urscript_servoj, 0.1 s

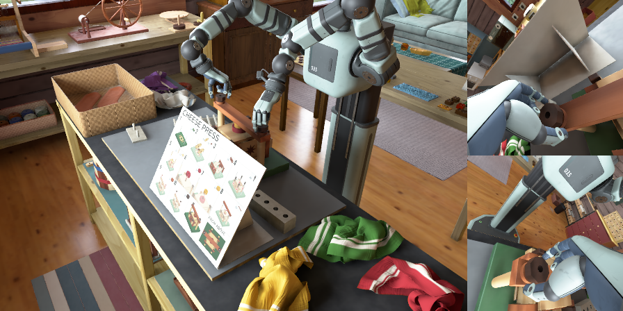R joints 125 12 20 69 -24 -87 -114, 497 -133 1034, 0 0 -100, -83 56 0, 32, tips 12 9 105, 12 70 106, 6 37 62, -8 34 55. L joints 146 8 39 117 52 -3 28, 498 133 1032, -1 -1 -100, -92 -39 1, 32, tips 13 -8 105, 13 -69 106, 6 -37 62, -9 -34 55. Torso joints 737. Base. Camera 1144 1017 1633, -44 -71 -55, -85 52 0
servoj([2.1852, 0.2082, 0.3473, 1.2064, -0.4274, -1.5252, -1.9837]) # right
rq_move(154) # right
set_thumb([0.012, 0.009, 0.105]) # right
set_index([0.012, 0.070, 0.106]) # right
set_middle([0.006, 0.037, 0.062]) # right
set_ring([-0.008, 0.034, 0.055]) # right
servoj([2.5544, 0.1429, 0.6877, 2.0373, 0.9046, -0.0572, 0.4832]) # left
rq_move(154) # left
set_thumb([0.013, -0.008, 0.105]) # left
set_index([0.013, -0.069, 0.106]) # left
set_middle([0.006, -0.037, 0.062]) # left
set_ring([-0.009, -0.034, 0.055]) # left
set_torso([0.737])
set_base([0.000, 0.000, 0.0000])

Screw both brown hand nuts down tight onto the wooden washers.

servoj([2.1906, 0.2132, 0.3490, 1.2171, -0.4223, -1.5140, -1.9734]) # right
rq_move(168) # right
set_thumb([0.012, 0.014, 0.105]) # right
set_index([0.012, 0.067, 0.106]) # right
set_middle([0.006, 0.036, 0.061]) # right
servoj([2.5636, 0.1536, 0.6873, 2.0448, 0.8977, -0.0560, 0.4633]) # left
rq_move(168) # left
set_thumb([0.013, -0.013, 0.105]) # left
set_index([0.013, -0.065, 0.106]) # left
set_base([0.000, 0.000, 0.0001])
